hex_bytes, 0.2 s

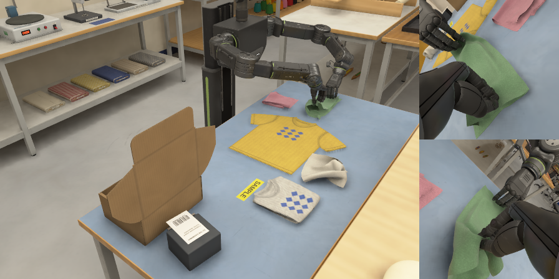R 473 825 1577, 0 100 0, 64 0 77, 0, tips 11 31 104, 21 38 104, 4 41 106, -11 38 103, -23 40 92. L 580 868 1705, 0 100 0, 64 0 76, 0, tips 12 -32 104, 18 -41 105, 4 -40 105, -11 -42 102, -23 -44 92. Base. Camera 882, -2 55 84, 100 4 0

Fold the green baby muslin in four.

800800800800800800FFF8008008008008008008008008008008008008008008007FF809813800800800FFF8017E47F47FB81E7F68008177FA80081A80080081A800800800800
